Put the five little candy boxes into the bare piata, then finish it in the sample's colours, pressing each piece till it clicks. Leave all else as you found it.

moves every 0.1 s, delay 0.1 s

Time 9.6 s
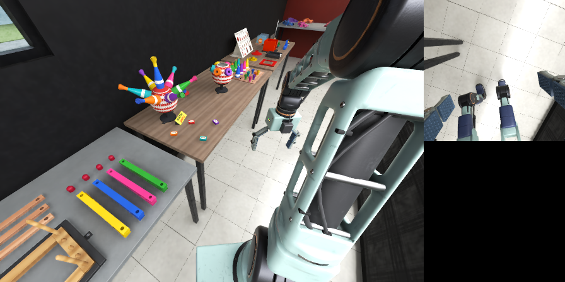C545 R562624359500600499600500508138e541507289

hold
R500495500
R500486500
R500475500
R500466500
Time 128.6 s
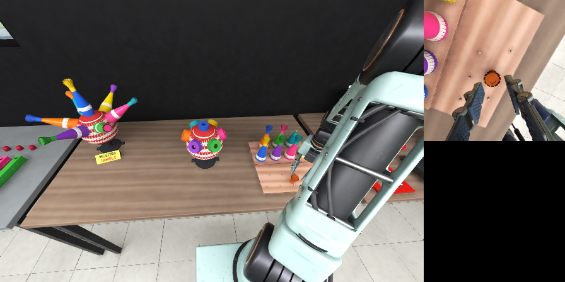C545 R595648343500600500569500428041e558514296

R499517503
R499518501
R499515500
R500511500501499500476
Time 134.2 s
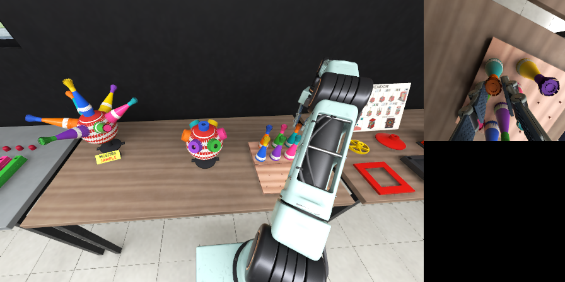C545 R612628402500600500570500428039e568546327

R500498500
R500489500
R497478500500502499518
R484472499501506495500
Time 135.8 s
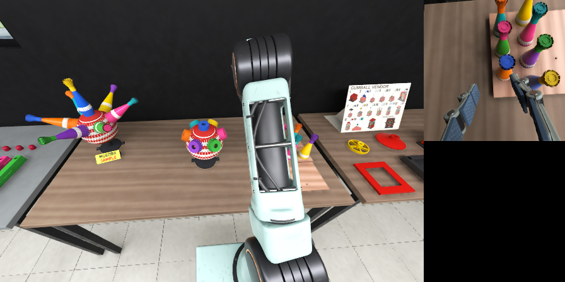C545 R559627402549587503518494402059e516529322

R516543488506509492500
R518533495505507494500
R514522499503504496500
R507510500502502498500
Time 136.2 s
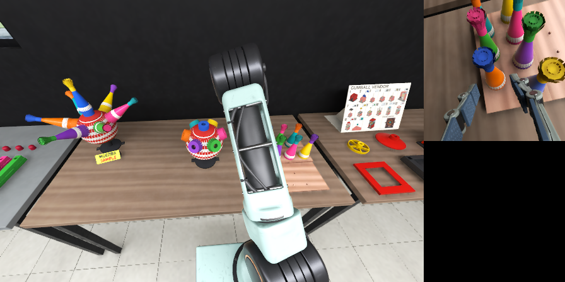C545 R565641399558582503507499400059e510535326

hold
hold
hold
R504506501
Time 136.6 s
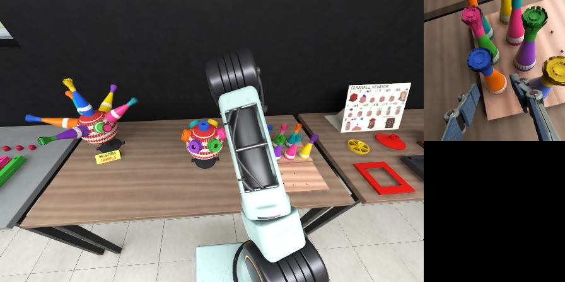C545 R566643399559581504506500400059e510536326

R508513502
R510517502
R510516502
R510513501
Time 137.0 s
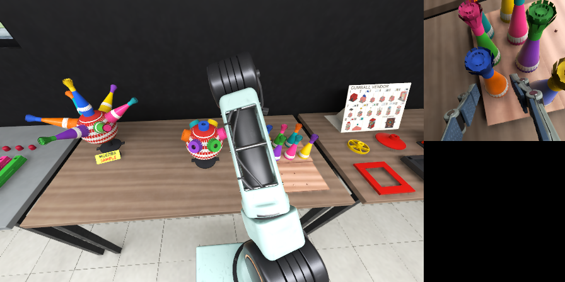C545 R569648400559581504506500400059e511539330

R508510501500500500481
R504506500
R501502500
R501501500
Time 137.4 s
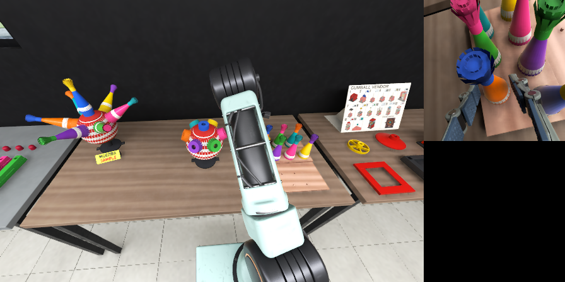C545 R572652400559581504506500400045e512541331

hold
hold
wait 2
R500490500499498500500
R499478500499496500500
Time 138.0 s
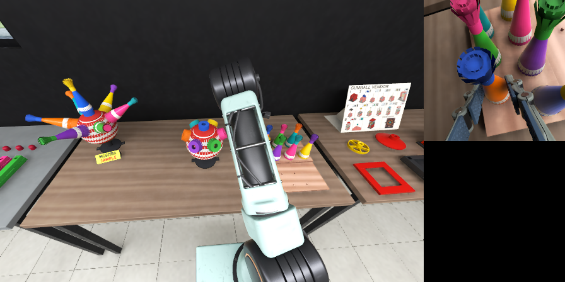C545 R572652400559581503506500400041e512540331

R492467500498492499500
R483463500495489499500
R475464501493486499500
R471466501493484498500e499479480
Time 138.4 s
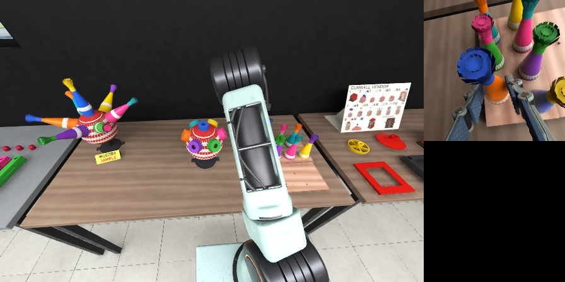C545 R567637400558581507520494402041e512531322

R467469500493483498500
R466471500493484497500
R465473499493484497500
R463474499493483497500
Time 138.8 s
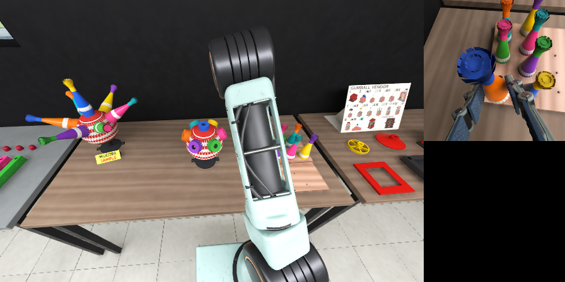C545 R550623400558580515547482413041e510523314

R462473499493483497500
R462474499493484496500
R462476499493484496500
R461477498493484496500
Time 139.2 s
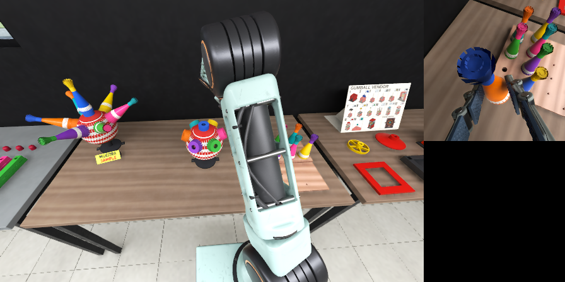C545 R536612400558579521564472428041e507519307

R460476498493484495500
R459476497493484495500
R459478496493484495500
R460479495494484495500
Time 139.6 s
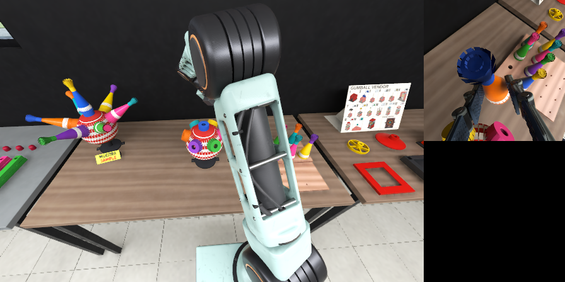C545 R516601398557577528578459453041e504517302

R459480495494484494500
R458481494493484494500
R457483494493484493500
R457484493494485493500
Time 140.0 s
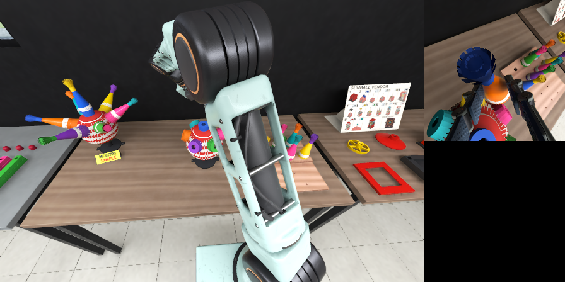C545 R497592396557575534582448477041e500517299

R456486491494485493500
R455488490493484493500
R456492489494485492500
R456495487494485492500
